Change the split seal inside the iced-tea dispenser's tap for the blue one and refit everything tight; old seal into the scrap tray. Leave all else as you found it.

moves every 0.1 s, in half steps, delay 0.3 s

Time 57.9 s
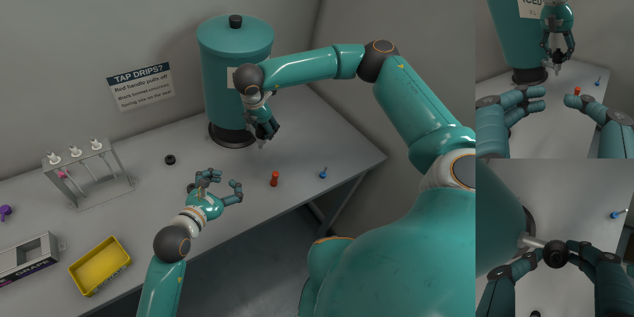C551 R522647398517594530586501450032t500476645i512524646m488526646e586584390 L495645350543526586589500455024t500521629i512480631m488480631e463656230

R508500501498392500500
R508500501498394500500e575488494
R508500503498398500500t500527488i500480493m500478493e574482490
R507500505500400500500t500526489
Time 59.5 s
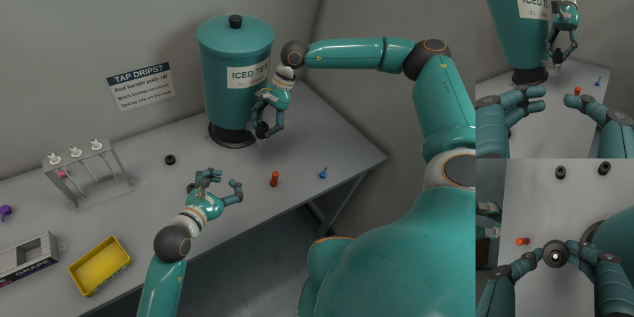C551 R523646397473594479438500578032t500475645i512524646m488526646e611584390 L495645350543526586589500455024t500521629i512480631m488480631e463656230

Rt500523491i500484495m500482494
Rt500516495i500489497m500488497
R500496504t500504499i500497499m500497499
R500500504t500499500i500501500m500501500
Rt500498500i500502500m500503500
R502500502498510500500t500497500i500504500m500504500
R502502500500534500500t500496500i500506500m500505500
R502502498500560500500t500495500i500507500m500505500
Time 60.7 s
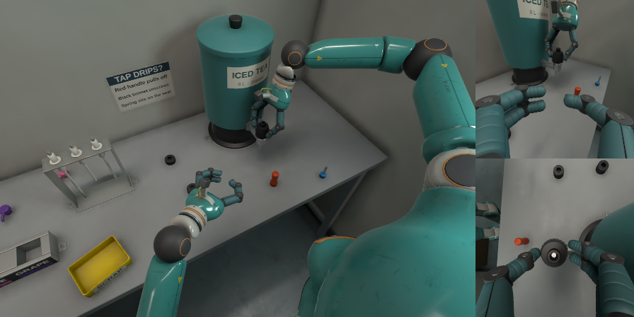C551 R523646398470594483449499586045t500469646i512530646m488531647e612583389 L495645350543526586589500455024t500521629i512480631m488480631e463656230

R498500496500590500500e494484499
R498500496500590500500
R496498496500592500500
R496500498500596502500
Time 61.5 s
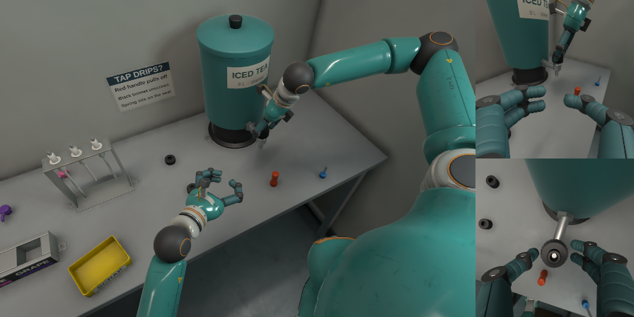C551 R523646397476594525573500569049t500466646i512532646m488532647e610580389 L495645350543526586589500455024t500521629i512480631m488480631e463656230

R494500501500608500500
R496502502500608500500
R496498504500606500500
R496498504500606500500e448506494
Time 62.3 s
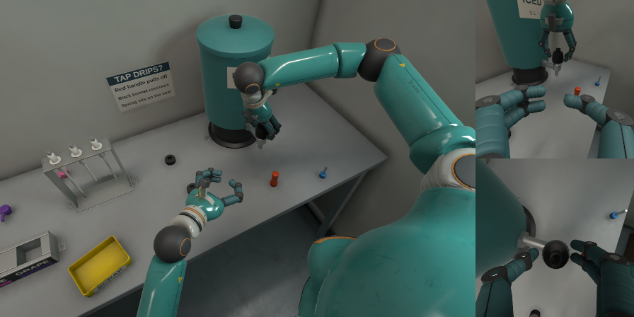C551 R522647398527594520560500420049t500466646i512532646m488532647e579585389 L495645350543526586589500455024t500521629i512480631m488480631e463656230

R500502500500510500500t500506500i500495500m500499499
R500500500500474500500i500495500
R500500498500444500500t500508497i500494498m500491498
R502500496502418500500t500519492i500485495m500482495
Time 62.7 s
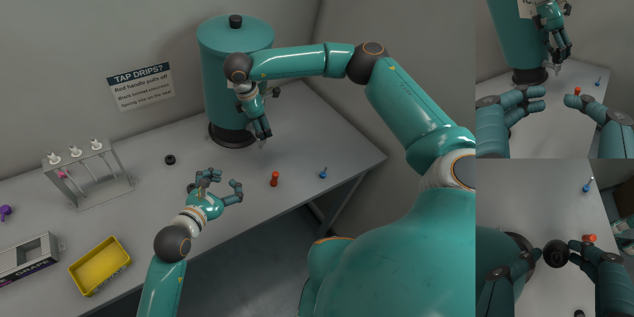C551 R522647398533594507521500402038t500472646i512527646m488529647e577586389 L495645350543526586589500455024t500521629i512480631m488480631e462656230

R502500496500400500500t500529486i500477491m500474491
R504498496500394500500t500527488i500479493m500476493
R504498496500394500500t500528488i500479493m500476493e558482505
R506498497498394500500i500479493
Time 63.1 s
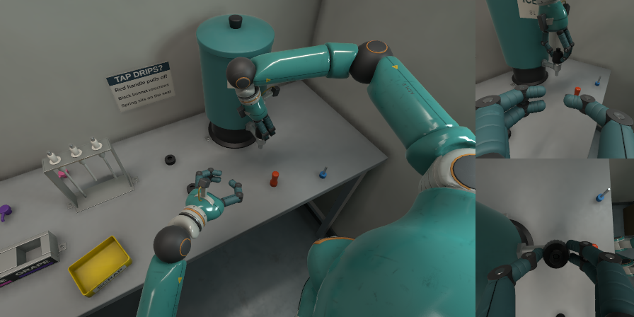C551 R522647398528594519555501417034t500475645i512525646m488527646e580585389 L495645350543526586589500455024t500521629i512480631m488480631e462656230

R506498499498394500500
R508500499500394500500
R508500501500394500500t500527489i500481494m500478493
R508500503498396500500
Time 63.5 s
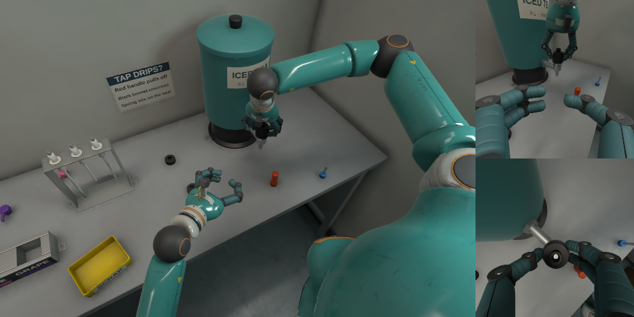C551 R522646397506594534598501481032t500475645i512524646m488526646e591582390 L495644350543526586589500455024t500521629i512480631m488480631e463655230

R508500503498398500500t500526489i500482494m500479493e568488490
R507498505500402502500t500525490m500480494e556488488
R507498505500406502500i500483495e539496490
R505496507498408500500e529498493
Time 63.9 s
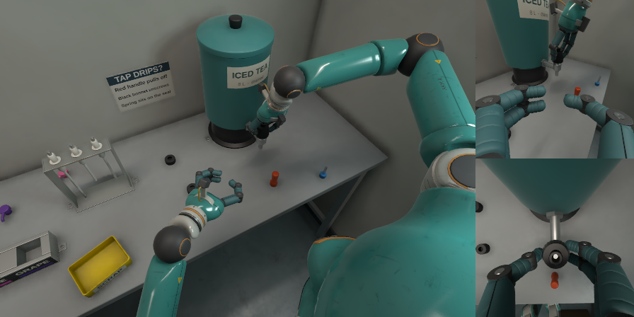C551 R522646397480594528582500557032t500475645i512524646m488526646e607581390 L495645350543526586589500455024t500521629i512480631m488480631e463656230

R503496506498410500500
R503496506500410500500
R501498506500410500500t500524491m500481494
R499498506498410500500t500523491e477526509
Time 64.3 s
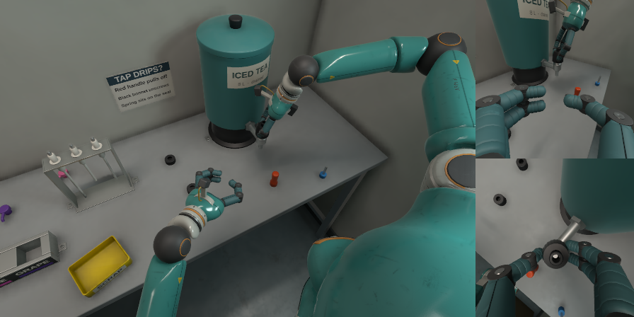C551 R523646397467594509525500597033t500475645i512524646m488526647e616579388 L495645350543526586589500455024t500521629i512480631m488480631e463656230

R497498506498416500500i500483495
R498498504500428500500
R498496502500456500500i500484495
Rt500521492i500485495m500483495
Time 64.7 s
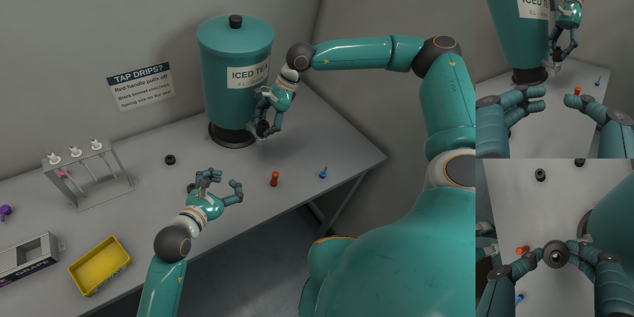C551 R523645398470594484452500588033t500475645i512524646m488526647e611584390 L495645350543526586589500455024t500521629i512480631m488480631e463656230

R500500500t500516495i500489497m500487497
hold
R500498500t500518493i500487496m500485495
R500484500t500522492i500484495m500481494
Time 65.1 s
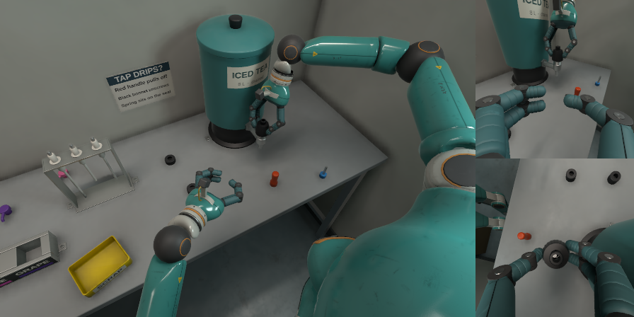C551 R523645398475594476430500572033t500475645i512524646m488526647e608586390 L495645350543526586589500455024t500521629i512480631m488480631e463656230

R500464500t500522491
R500448500
R500442500
R504450500500510500500
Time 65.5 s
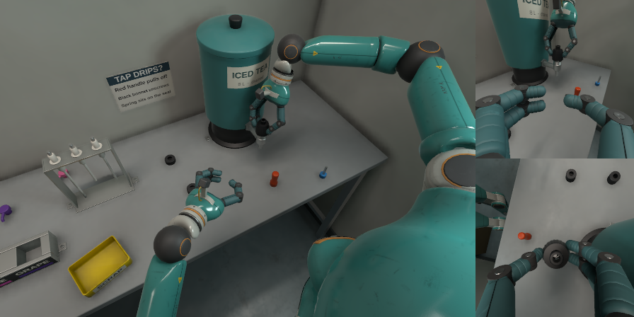C551 R523642398475594476431500572033t500475645i512524646m488526647e609584390 L495645350543526586589500455024t500521629i512480631m488480631e463656230

R510468499500522500500
R516486498500538500500
R522496499502550500500
R525506497502558500500
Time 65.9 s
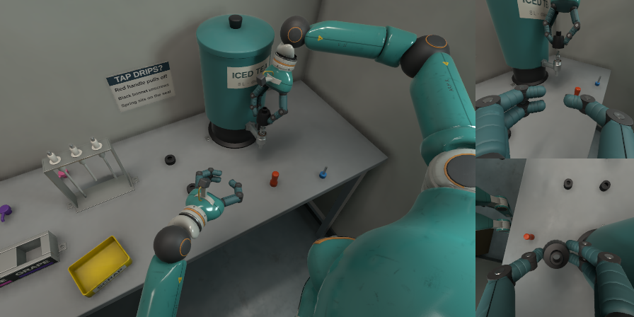C551 R523632398475594477433500574033t500476645i512524646m488526647e609581390 L495645350543526586589500455024t500521629i512480631m488480631e463656230

R525512495500560500500
R527514495498562500500
R527512497500564498500
R525512497500564498500
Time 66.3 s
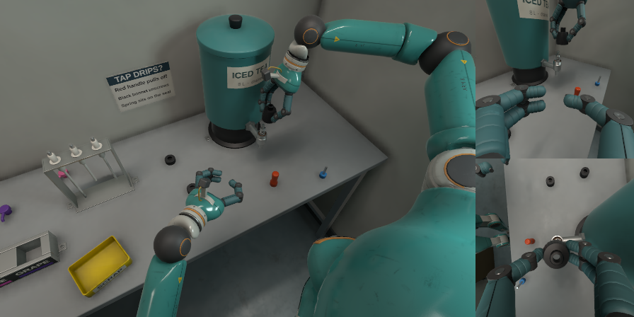C551 R527631398468594488462499592033t500476645i512524646m488526647e618578387 L495645350543526586589500455024t500521629i512480631m488480631e463656230

R525512497500562500500t500525490i500481494m500478493
R525514497500562500500t500528488i500478492m500476492
R525514497500564500500t500531486i500476491m500473490
R525514497500564498500
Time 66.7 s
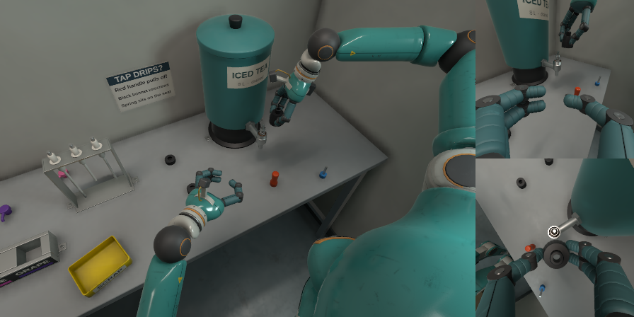C551 R533634397467594505514499599033t500476645i512524646m488526647e627576383 L495645350543526586589500455024t500521629i512480631m488480631e463656230

R525516497500564498500t500530486
R525520497500562498500e494496501
R523522497500562500500
R522526499502564500500
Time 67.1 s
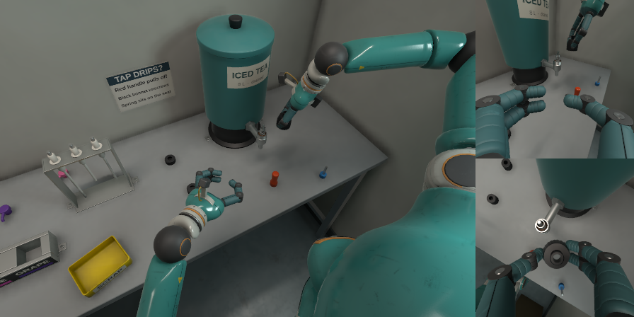C551 R539637397473594520557499582032t500476645i512524646m488526647e629575383 L495645350543526586589500455024t500521629i512480631m488480631e463656230

R522536499502564498500t500528487i500477491m500475491
R522544499500562498500
R521554496500558500500
R516572498500546500500t500523491i500482494m500479493
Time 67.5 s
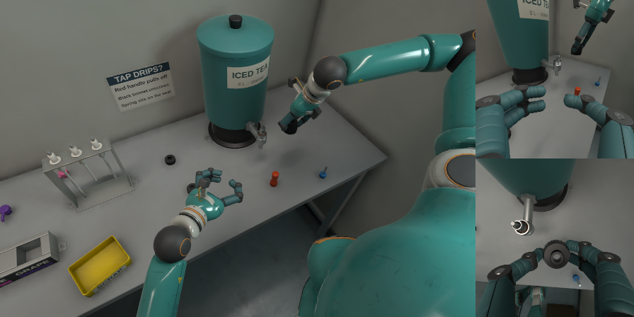C551 R544643397485594531588498547032t500476645i512524646m488526647e626577384 L495645350543526586589500455024t500521629i512480631m488480631e463656230

R512590499500532500500t500521492i500483495m500481494
R506600501500518500500
R502602500e475542511
R500586500t500523491i500482494m500479493
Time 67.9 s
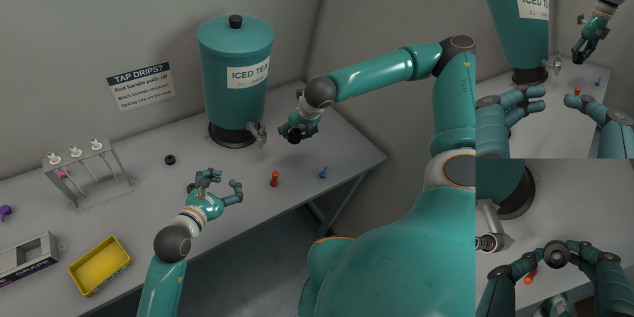C551 R548654396497594534599498514032t500476645i512524646m488526647e622581387 L495645350543526586589500455024t500521629i512480631m488480631e463656230

R500564498t500526489i500479492m500477492
R500542498
R500524500t500521492i500483494m500480494
R500514500
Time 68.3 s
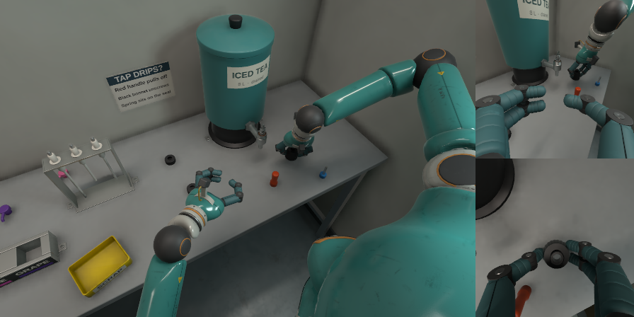C551 R549676397500594534600498506032t500476645i512524646m488526647e616592389 L495645350543526586589500455024t500521629i512480631m488480631e463655230

R500512500
hold
R500506500t500524490i500480493m500478492
Rt500527488i500478492m500476491
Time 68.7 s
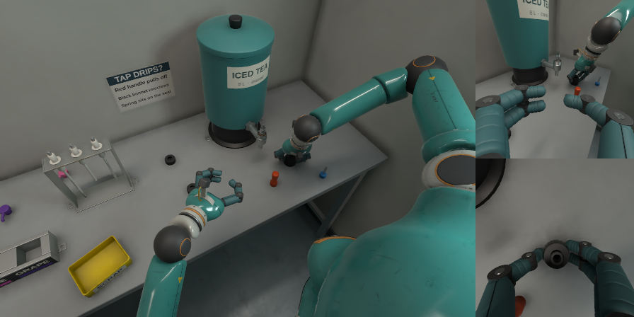C551 R549681396500594534600498506032t500476645i512524646m488526647e615594389 L495645350543526586589500455024t500521629i512480631m488480631e463655230

Rt500530486i500476491m500473490
Rt500525490i500480493m500478493
R500504500t500510497i500492498m500491498
R500502500t500499500i500501500m500501500
Rt500498500i500502500m500502500
R500500502t500497500i500503500m500503500
Rt500496500i500504500m500504500
R500498500t500492500i500506500m500506500
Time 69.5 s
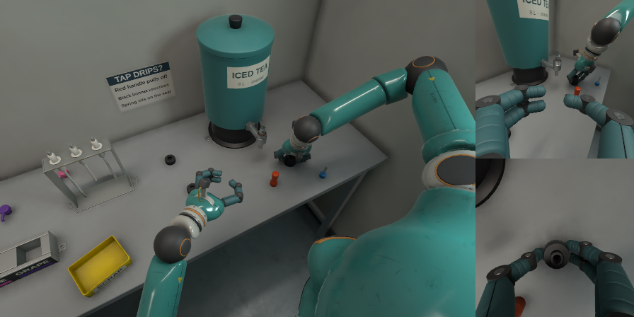C551 R549681396500594534600498506035t500475645i512526646m488528646e615594389 L495645350543526586589500455024t500521629i512480631m488480631e463655230

R500480500m500504500
R500458500m500502500
R498434500500494498500t500498500
R496418500498488498500t500502501i500497501m500497501
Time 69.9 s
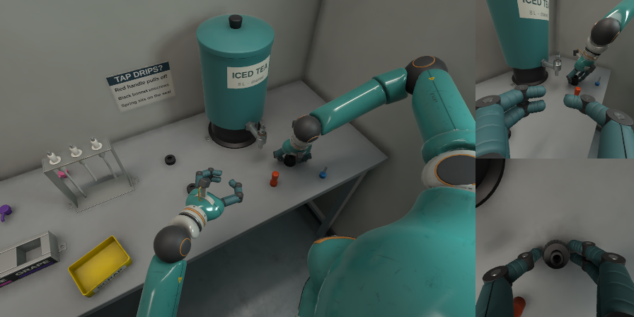C551 R549680397500594534600498506048t500468645i512531646m488533646e616593389 L495645350543526586589500455024t500521629i512480631m488480631e463655230

R490414501496478500500t500511501i500489501m500489501
R488422501496470500500i500489500m500488500
R486428500496466500500t500502499i500498499m500497499
R484430502494466499500t500513496i500489497m500489497
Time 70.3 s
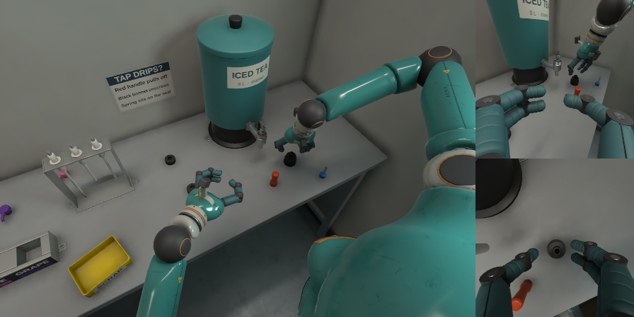C551 R548664397497595533599498515045t500469645i512530647m488531647e620585388 L495645350543526586589500455024t500521629i512480631m488480631e463655230

R480430502494466499500t500504499i500497499m500497499
R476430501496466500500t500515496i500488497m500488497
R461434504496468500500t500521491i500483494m500482494e486478500 Le500502500
R445438504494470499500t500501501i500499501m500499501
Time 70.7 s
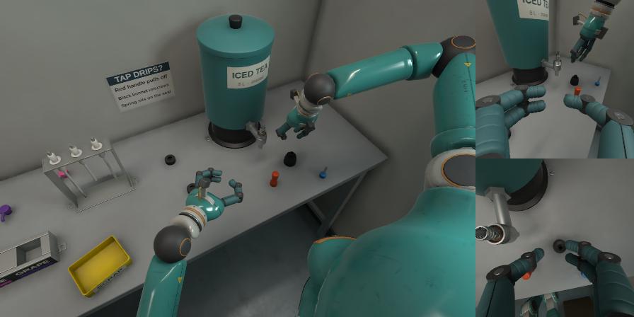C551 R544648397490596528592498540022t500480643i512520645m488520645e623579386 L495645350543526586589500455024t500521629i512480631m488480631e463655230

R431454502496476500500t500490504i500507503m500507503
R425470502498484500500
R436486501500492500500t500491503
R454496501
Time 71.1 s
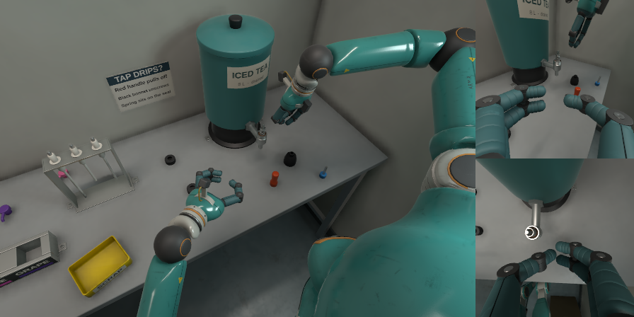C551 R535636397485596522582499557003t500491641i512511643m488511644e620576386 L495645350543526586589500455024t500521629i512480631m488480631e463656230

R476500501
R492502501
hold
hold
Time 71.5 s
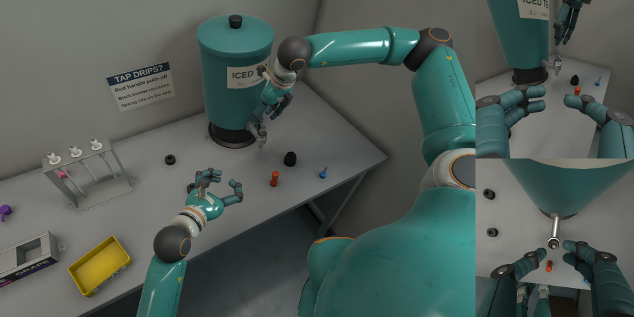C551 R523633397484596521579499562024t500479645i512520646m488520647e606578389 L495645350543526586589500455024t500521629i512480631m488480631e463656230

hold
R500516500498498502500
R500532500
R500544500
R498546500t500504500i500497500m500496500
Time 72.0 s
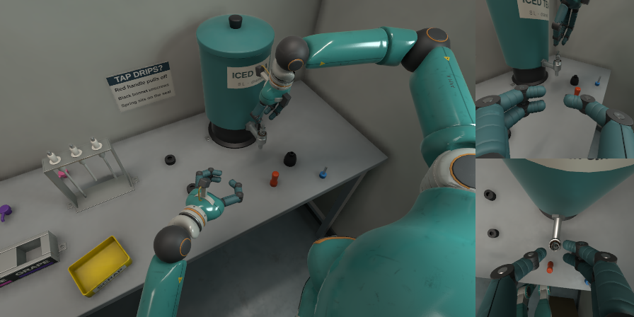C551 R522634397484596521579500562025t500478645i512520646m488520647e606578389 L495645350543526586589500455024t500521629i512480631m488480631e463656230

R498540498t500505500i500496500m500495500
R500530498i500496500m500495500
R500516500t500505500i500496500m500495500
Rt500505500i500496500m500495500
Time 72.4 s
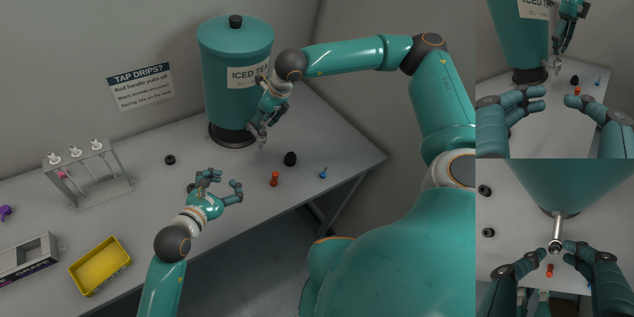C551 R522642397483597520578501562024t500479645i512520646m488520647e606581390 L495645350543526586589500455024t500521629i512480631m488480631e463656230

Rt500505500i500496500m500495500
Rt500505500i500496500m500495500
Rt500499500i500496500m500500499
Rt500501499i500499500m500498499
